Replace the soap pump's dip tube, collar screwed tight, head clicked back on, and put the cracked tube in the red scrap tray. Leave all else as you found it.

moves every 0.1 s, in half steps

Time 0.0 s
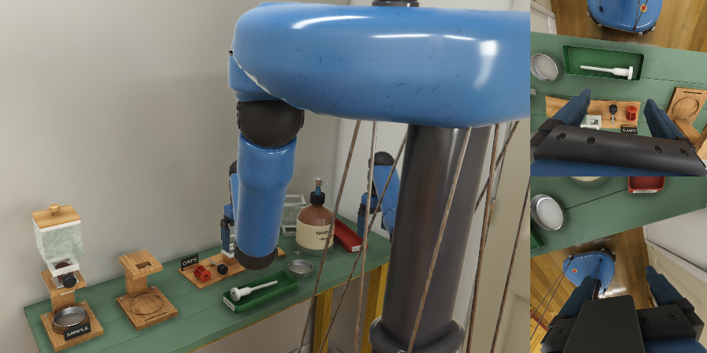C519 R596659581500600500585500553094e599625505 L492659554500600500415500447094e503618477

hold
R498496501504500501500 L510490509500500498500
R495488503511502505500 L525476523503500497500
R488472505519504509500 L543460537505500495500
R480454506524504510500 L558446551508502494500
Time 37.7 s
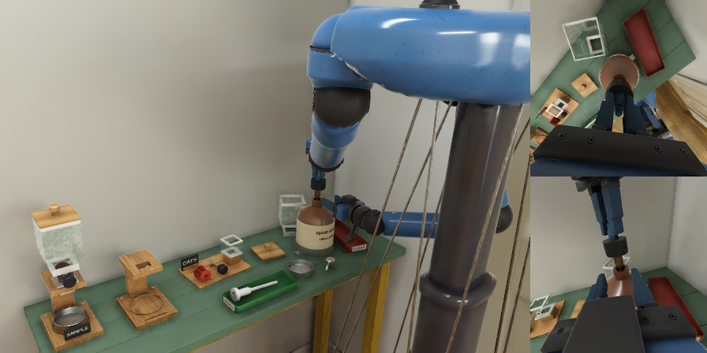C519 R564646616454507588589500546044e660618530 L556631631500600499596500471020e549586553

R479502543
R470504555
R467504558
R474502550
R483502536
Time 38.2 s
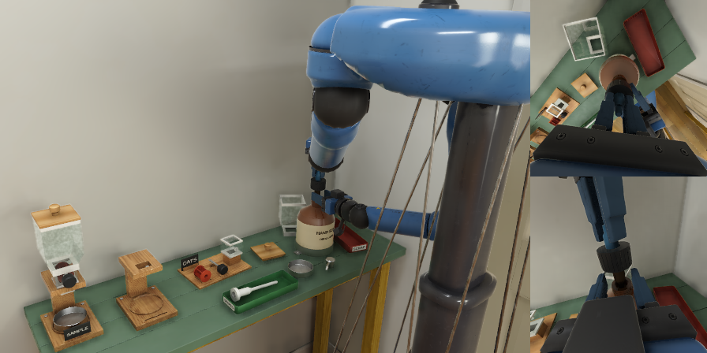C519 R556647630454506588589500546044e647622532 L556631632500600499596500471020e549586553

R486502527
R488500521
R494500513
hold
hold
R501500498500500500460
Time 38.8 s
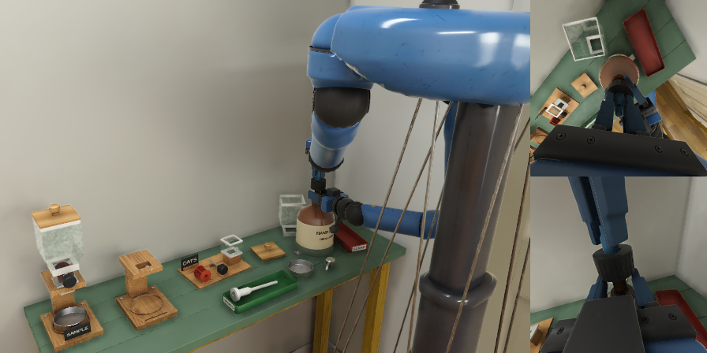C519 R554647634454507588589500546044e642623534 L556631631500600499596500471020e549586553

R501500498500500500460
R501500498500500500460
hold
R500498500500500500470
R500498500
hold
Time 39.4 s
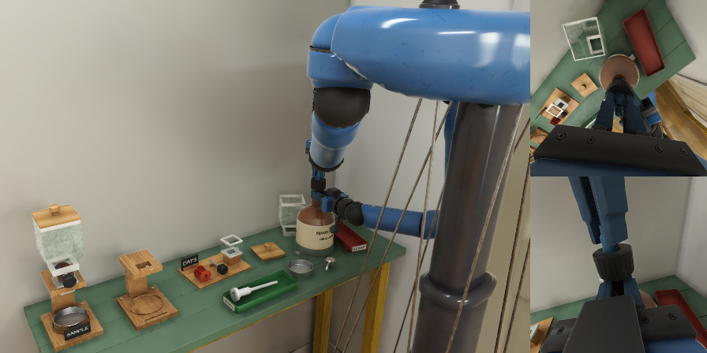C519 R555647634454507588589500546021e643623534 L556631631500600499596500471020e549586553

hold
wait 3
L500486500
L500472500
L500462500
L500456500
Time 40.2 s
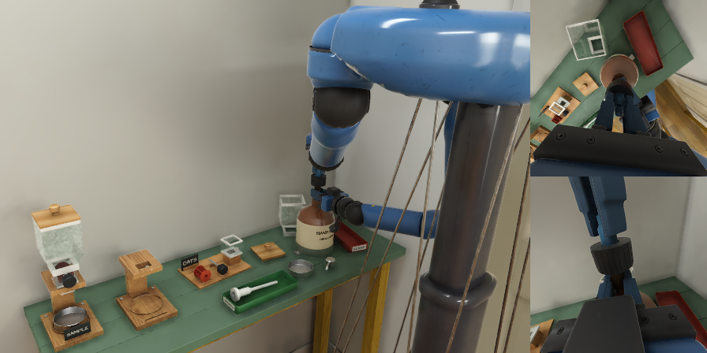C519 R554646634454506588589500546021e643623534 L556626631500600500596500471020e550585554

L500454500
L500456500502500501500
L499452504511498499500
L489450502517496500500
L453464496521492501500
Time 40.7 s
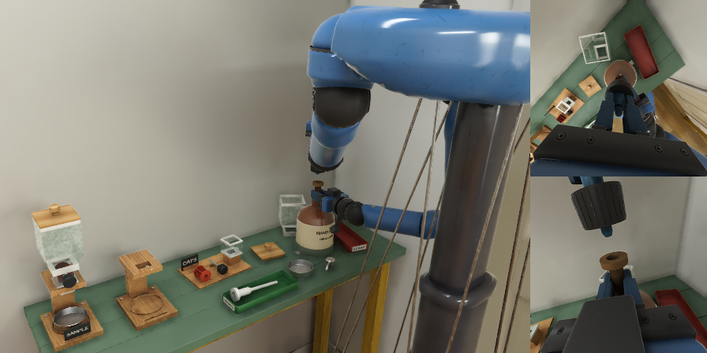C519 R555647634454507588589500546021e643623534 L553613632500600510596503473020e549585554

L419474491523486502500
L401480487519482500500
L396480487515480501500
L396482487512480502500
L398482488509480503500
